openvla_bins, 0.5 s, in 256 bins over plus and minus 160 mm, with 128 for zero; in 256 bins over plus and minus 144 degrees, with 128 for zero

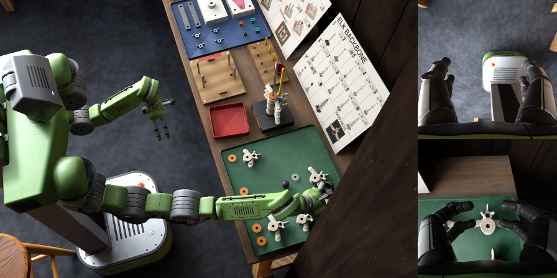R 422 210 1342, 81 6 59, 28 84 -46, 42, tips 18 -29 130, 18 29 131, -18 29 130, -18 -29 131. L -211 -72 1735, 7 47 88, 28 84 -47, 126, tips 18 74 147, 18 -74 147, -18 -74 147, -18 74 147. Base. Camera 2196, -7 -47 -88

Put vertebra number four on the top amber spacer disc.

129 135 140 128 128 128 84 128 128 128 128 128 128 128 128 128 128 128 128 128 128 128 128 128 128 255 128 128 128 128 128 128 128 128 128 128 128 128 128 128 128
